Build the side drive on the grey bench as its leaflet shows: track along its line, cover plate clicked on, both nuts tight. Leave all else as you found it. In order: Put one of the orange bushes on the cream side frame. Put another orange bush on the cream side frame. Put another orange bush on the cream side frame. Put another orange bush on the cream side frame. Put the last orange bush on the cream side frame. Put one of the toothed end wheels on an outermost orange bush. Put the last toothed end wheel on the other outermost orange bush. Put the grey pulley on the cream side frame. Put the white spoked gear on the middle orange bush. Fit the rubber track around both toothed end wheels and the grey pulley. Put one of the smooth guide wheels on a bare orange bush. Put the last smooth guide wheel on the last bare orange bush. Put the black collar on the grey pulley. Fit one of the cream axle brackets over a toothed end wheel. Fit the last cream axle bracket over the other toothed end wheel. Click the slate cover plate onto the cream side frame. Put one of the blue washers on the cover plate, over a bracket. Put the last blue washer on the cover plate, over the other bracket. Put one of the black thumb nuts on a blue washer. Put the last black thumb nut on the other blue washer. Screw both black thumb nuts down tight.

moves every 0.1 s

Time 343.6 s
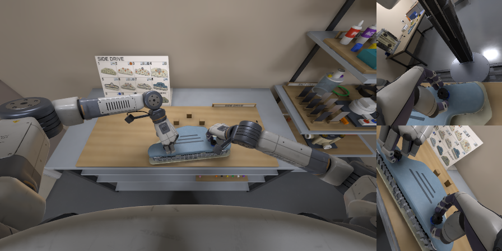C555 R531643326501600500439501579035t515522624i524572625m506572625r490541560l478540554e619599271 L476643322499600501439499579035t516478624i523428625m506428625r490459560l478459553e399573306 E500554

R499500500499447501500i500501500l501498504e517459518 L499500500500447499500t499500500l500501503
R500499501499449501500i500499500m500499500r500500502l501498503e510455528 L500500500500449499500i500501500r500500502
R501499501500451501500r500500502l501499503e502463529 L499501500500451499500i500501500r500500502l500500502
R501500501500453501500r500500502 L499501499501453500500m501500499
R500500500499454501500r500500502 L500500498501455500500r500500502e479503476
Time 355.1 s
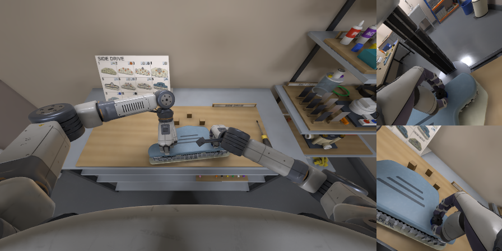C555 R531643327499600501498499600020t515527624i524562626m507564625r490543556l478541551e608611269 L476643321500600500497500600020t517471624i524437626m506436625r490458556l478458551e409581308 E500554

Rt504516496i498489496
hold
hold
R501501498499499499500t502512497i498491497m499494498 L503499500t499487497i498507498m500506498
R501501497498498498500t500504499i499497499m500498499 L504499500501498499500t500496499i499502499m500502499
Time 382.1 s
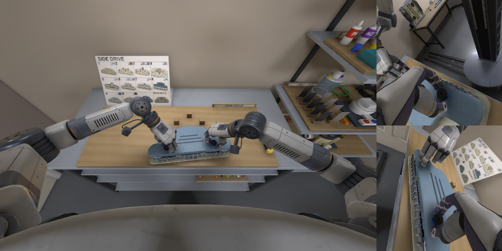C555 R531644327501600499411501545034t515522624i524571625m506571625r490540564l479539558e619599269 L476644322499600500410499545034t516478625i524429625m507429625r491460564l479461557e391588292 E500554

R501500501500450501500r500500502l500500502 L500500499501452499500r500500502l500500502
R499500500499450501500 L500500499500452500500
R499499500499450501500 L500500500500451500500l500500501
R499499500499451501500 L500500500500452499500
R500499501500454501500 L500500499500455499500
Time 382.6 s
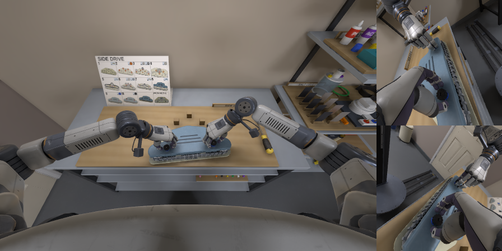C555 R531643327500600499407500463034t515522624i524571625m506571625r490540566l479539560e613595283 L476644321500600499407499464034t515478625i524428625m507429625r491460565l479461560e380589279 E500554

R500500500500469500500 L501500499501470500500
L501500500501486500500
hold
hold
hold
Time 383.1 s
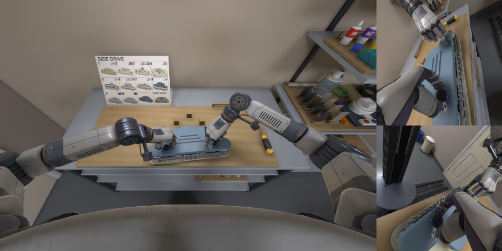C555 R531644327501600500416500446034t515522624i524571625m506571625r490540566l479539560e608595288 L476644321500600500415500447034t515478625i524428625m507429625r491460566l479461560e380592276 E500554

hold
hold
hold
hold
hold
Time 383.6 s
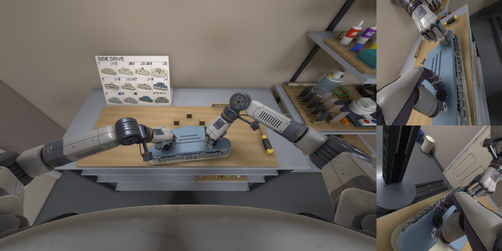C555 R531643327501600500416500446034t515522624i524571625m506571625r490540566l479539560e608595288 L476644321500600500415500447034t515478625i524428625m507429625r491460566l479461560e380592276 E500554

hold
hold
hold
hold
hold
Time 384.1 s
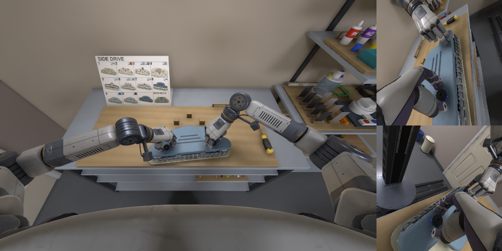C555 R531644327501600500416500446034t515522624i524571625m506571625r490540566l479539560e608595288 L476644321500600500415500447034t515478625i524428625m507429625r491460566l479461560e380592276 E500554

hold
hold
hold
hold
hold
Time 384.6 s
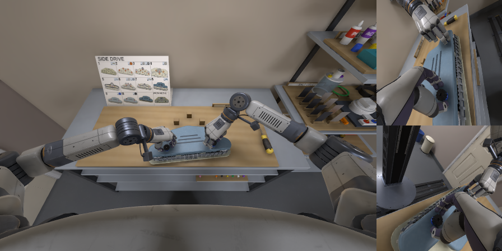C555 R531644327501600500416500446034t515522624i524571625m506571625r490540566l479539560e608595288 L476644321500600500415500447034t515478625i524428625m507429625r491460566l479461560e380592276 E500554

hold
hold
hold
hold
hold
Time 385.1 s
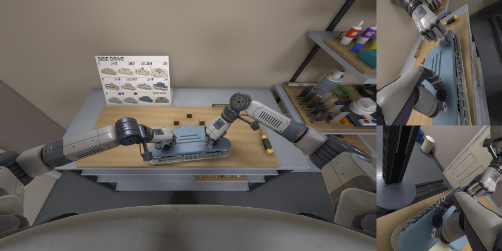C555 R531644327501600500416500446034t515522624i524571625m506571625r490540566l479539560e608595288 L476644321500600500415500447034t515478625i524428625m507429625r491460566l479461560e380592276 E500554

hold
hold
R500500501t500503500i500496500m500496500 L499500500t500496500i500503500m500504500
R499500501t500505500i500495500m500495500 Lt500494500i500505500m500505500
R499500501i500494500m500495500 Li500505500m500505500
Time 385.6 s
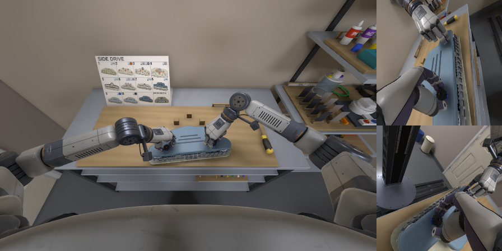C555 R531643327501600500416500446027t515525624i524567626m506567626r490540566l479539560e608595288 L476644321500600500415500447027t516474625i524432625m507433625r491460566l479461560e380592276 E500554

Rt500504500i500494500m500494500 Lt499498500i500505500m500505500
Rt500504500i500494500m500495500 L500500501t499501500i500505500m500505500
Rt500499500i500494500m500499500 Li500505500m500505500
Rt501508498i499496499m500496498l500500499 Lt500498500i500501500m500501500
Rt503525492i498489496m499488494r500500497l500500498 Lt501481495i499506498m499507497r500500499l500499499
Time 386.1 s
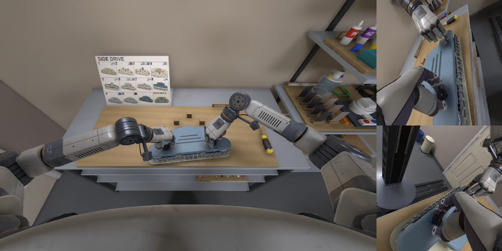C555 R531643327501600500416500446022t515527624i524563626m506564626r490540566l478539559e608595288 L476644322500600500415500447023t515475625i524436626m507436626r491460565l479461560e380592276 E500554

Rt505538483i496482492m499481490l501500497 Lt503466487i498514495m499514493r500500497l501500497
Rt504532487i497484493m499484492r500500497 Lt505457479i497520492m499520490
Rt503528489i497486494m500486494r500500497l501501497 Lm499520490r500500497l501500497
Rt504531487i498484494m500484493r500500497 Lt504459480i496521491m498521490r499500497l501500497
Rt505537483i497481492m500481491r500500497l500500498 L501500500500501500500
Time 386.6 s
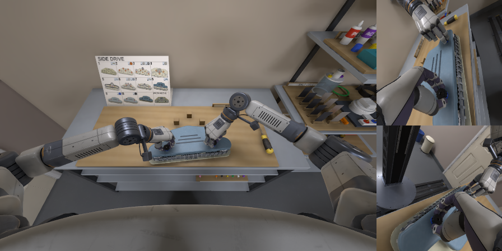C555 R531644327501600500416500446019t515529624i524562625m506563625r490540561l479540555e608595288 L476644321500600500415500447018t516471624i525437625m504438625r490460561l480461555e380592275 E500554

Rr500500497l500500498 L502500500500504500500r500500497l500500498
Rl500500498 L501499501500508500500
Rt505538482r500501497l500501498 L501499502500513499500r500499497l500500498
R500500500 L501500501500516499500
L501499501500517500500
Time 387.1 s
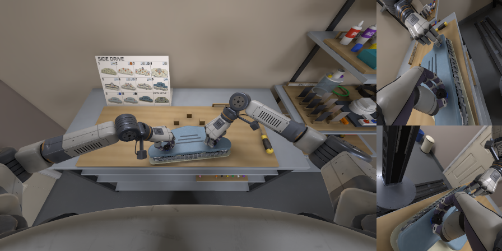C555 R531644327501600500416500446019t515529624i524562625m507563625r490541557l479541552e608595288 L476644321500600500407500464017t518471624i524438625m502440624r490459557l479461553e380590277 E500554

Ri496480492r499501499l500501499 L501499501500518500500t502458479m503517491r500499499l500499499
L501499500500519500500
L501499500500518499500t499459479i496522491r500499499l500499499
Rr500502499 L501499500500518499500
L501499500500518499500
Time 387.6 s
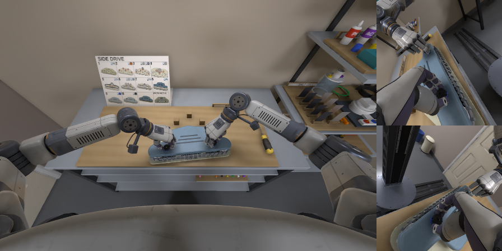C555 R531644327501600500416500446019t515529624i523563625m507563625r490543556l478542551e608595288 L476644321500600500400500493017t521470624i520436625m501442624r490458556l478460551e381587281 E500554

L502499500500519500500t496460480i500524490m504516491r499499499l500499499
L502500500500518500500t494460480
L501500499500518500500
L501499498500519500500t492459480i496523491m500515492r500499500l500499500e508498512
L501500498500519500500
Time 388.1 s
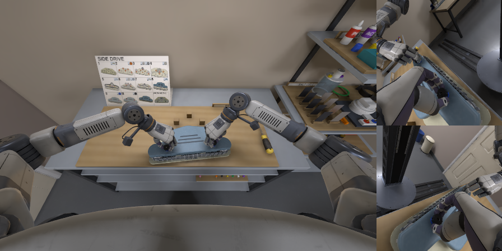C555 R531643327501600500416500446019t515529624i523563625m507563625r490543556l478542551e608595288 L476644322500600500403500524018t520471624i523436625m505440625r490457556l478458551e385587286 E500554

L501500498499518500500
L501500499499518500500
L501500499500519500500t491459479
L501500499500519500500
L501500499500519500500
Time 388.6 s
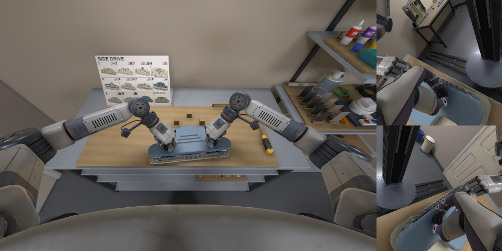C555 R531643327501600500416500446019t515529624i523563625m507563625r490543556l478542551e608595288 L476643322500600500414500552018t520471624i522436626m505440625r490457556l478458551e390587291 E500554

L501500499500519500500t490459479i499524490
L501500499500516500500
L501500499500512500500
L500500499500509500500i494521491m501517491
L501499500500508500500
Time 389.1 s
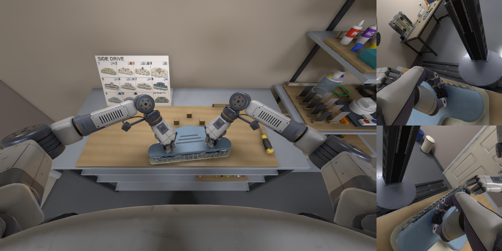C555 R531643327501600500416500446019t515529624i523563625m507563625r490543556l478542551e608595288 L476643322501600500427500568018t518471624i525437625m507438625r490457556l478458551e394588295 E500554

L501500500500507501500
L500500500500507501500m497516492
L500500500500498500500
L500500500500496499500
Lt493460480m500518491
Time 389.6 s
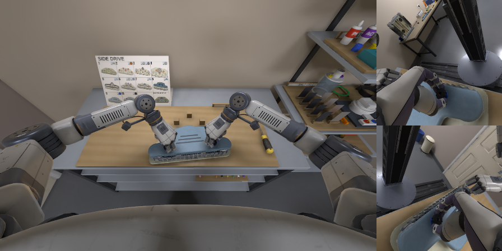C555 R531643327501600500416501446019t515529624i523563625m507563625r490543556l478542551e608595289 L476644321500600500427500569018t515471624i523437625m505438625r490457556l478458551e395588296 E500554

hold
hold
R500500500500503501500
R500500500500506501500
R500500500500511501500
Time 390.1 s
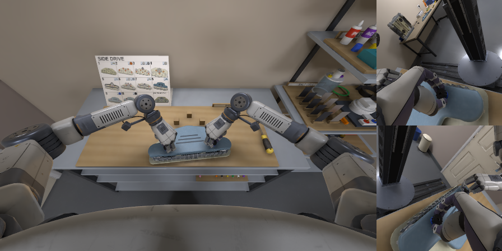C555 R531643327500600500413500451019t514529624i523562625m507564625r490543556l478542551e609596288 L476644321500600500427500569019t515471624i523437625m506438625r490457556l478458551e395588295 E500554

R500500500500515500500
R500500500500518500500
R499500501500519500500t508539481i498481492m498480490
R500500501500519501500
R499500502500518501500
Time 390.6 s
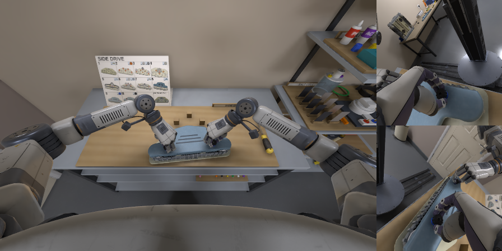C555 R531643327500600500402500478018t509529623i526560624m508565625r490543556l478542551e613596282 L476644321500600500427500569019t515471624i523437625m506438625r490457556l478458551e395588296 E500554

R499500502500519500500t512539481i496485494m498478489
R499500502501519500500
R500500502501519500500t515539481i495486494m496477489
R500500501500519500500t516539481m493476488
R500499502500519500500t518539480m493475487
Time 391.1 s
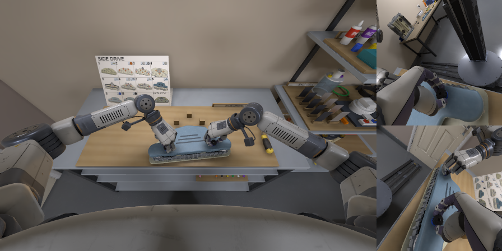C555 R531644327500600500400500508017t506530623i525559624m509565625r490543556l478542551e617596277 L476644322501600500428500569019t515471624i523437625m506438625r490457556l478458551e395588296 E500554

R500499503500518500500t519539480
R500499503500514500500t520539480i496485494m498477489
R500500503501510500500
R501500503501508500500
R501500502500508500500t520540479m494475487
